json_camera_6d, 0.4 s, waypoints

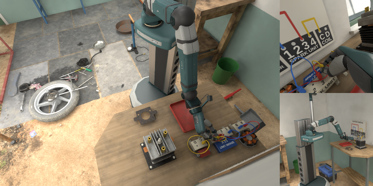R 361 210 749, 79 61 8, -52 73 -45, 0, tips 17 38 124, 19 57 126, 7 45 63. Base. Camera 1631, -5 -57 -82
{"arm": {"position": [0.361, 0.210, 0.749], "rotation": [0.330, -0.314, -0.890, -0.518, 0.728, -0.449], "gripper": 0.000, "thumb": [0.017, 0.038, 0.124], "index": [0.019, 0.057, 0.126], "middle": [0.007, 0.045, 0.063]}, "base": [0.000, 0.000, 0.000]}

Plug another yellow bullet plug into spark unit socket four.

{"arm": {"position": [0.361, 0.210, 0.749], "rotation": [0.330, -0.311, -0.891, -0.518, 0.730, -0.447], "gripper": 0.000, "thumb": [0.016, 0.048, 0.121], "index": [0.017, 0.046, 0.122], "middle": [0.007, 0.045, 0.063]}, "base": [0.000, 0.000, 0.000]}
